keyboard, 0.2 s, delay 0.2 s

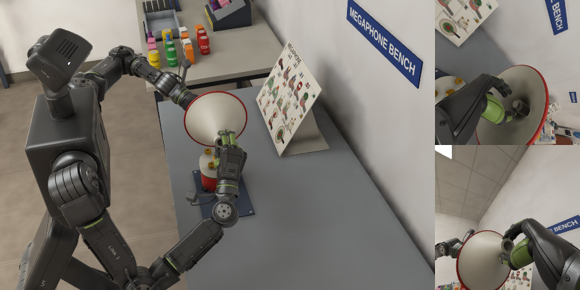R -62 852 1179, -18 0 98, 42 -90 7, 29, tips 15 23 124, 23 67 125, 6 68 125, -10 43 56, -22 42 51. L -81 855 1284, 29 7 -95, -82 -50 -29, 35, tips 15 -22 124, 24 -72 126, 6 -72 125, -10 -40 66, -22 -39 59. Base. Camera 1163, -5 59 80, 100 8 0

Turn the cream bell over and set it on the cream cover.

R> d1 x15 L> d5 f1 s17 k1 e1
